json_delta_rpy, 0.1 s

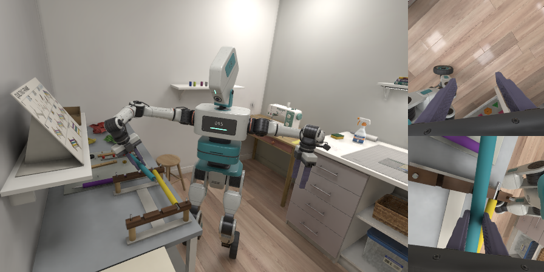R 449 -336 171, -32 29 -90, -73 53 43, 25. L 301 451 174, 0 0 -100, 97 26 0, 80. Base. Camera 1283 189 709, -91 -22 -35, -26 96 7

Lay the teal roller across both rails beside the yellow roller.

{"right": {"position": {"x": 5.2, "y": 8.1, "z": -3.9}, "rotation": {"roll": -0.7, "pitch": 1.0, "yaw": -1.9}, "grip": 0.12}}
